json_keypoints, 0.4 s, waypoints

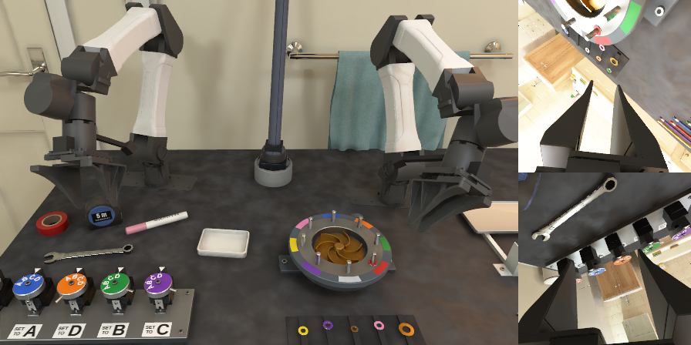R 318 -311 118, 59 13 -80, 5 98 20, 75. L 313 280 129, 66 -33 -68, -17 81 -56, 27. Camera 868 72 555, -84 -11 -53, -13 99 1
{"right": {"points": [248.1, -326.9, 213.9, 316.1, -357.1, 108.5, 320.7, -264.2, 127.6]}, "left": {"points": [234.4, 319.9, 209.7, 309.2, 299.0, 115.2, 317.2, 260.8, 141.9]}}

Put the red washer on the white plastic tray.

{"left": {"points": [259.8, 332.6, 216.8, 314.4, 284.7, 118.4, 332.7, 258.1, 152.9]}}
